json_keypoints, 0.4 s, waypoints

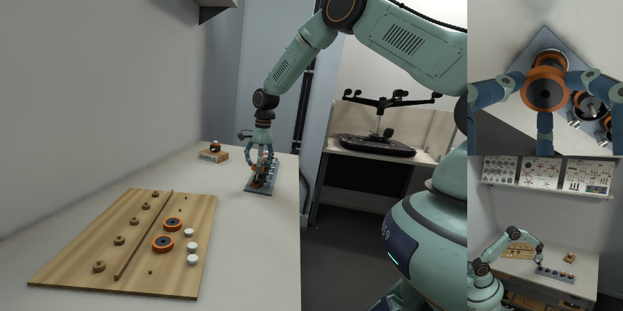R 450 -323 106, 0 1 -100, 21 -98 -1, 44, tips 0 -30 146, 26 15 146, -26 15 146. Base. Camera 341 527 391, 23 -93 -29, -96 -26 9
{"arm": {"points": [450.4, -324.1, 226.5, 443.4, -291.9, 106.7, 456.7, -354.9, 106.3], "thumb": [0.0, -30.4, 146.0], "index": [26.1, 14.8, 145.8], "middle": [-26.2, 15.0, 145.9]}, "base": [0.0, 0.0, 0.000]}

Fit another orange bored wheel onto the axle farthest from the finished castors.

{"arm": {"points": [447.8, -336.5, 224.5, 442.3, -312.2, 104.5, 452.7, -361.0, 104.5], "thumb": [0.0, -21.6, 143.3], "index": [14.0, 7.7, 141.6], "middle": [-13.5, 8.0, 141.4]}, "base": [0.1, -0.3, 0.000]}
